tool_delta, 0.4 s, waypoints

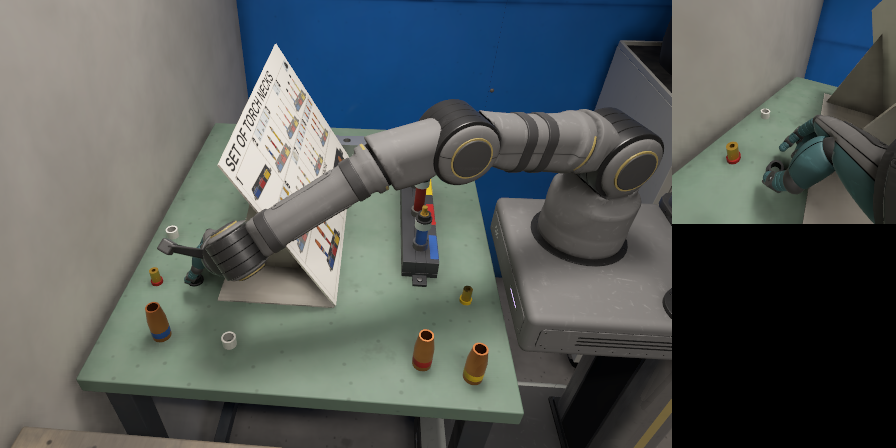R -237 595 598, -57 82 5, 8 0 100, 21, tips 13 16 104, 13 62 105, 5 37 63. Base. Camera 627, 0 64 77, 100 0 0

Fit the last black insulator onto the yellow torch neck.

R489501514500501500501t500500500i500500500m500500500 B500500500
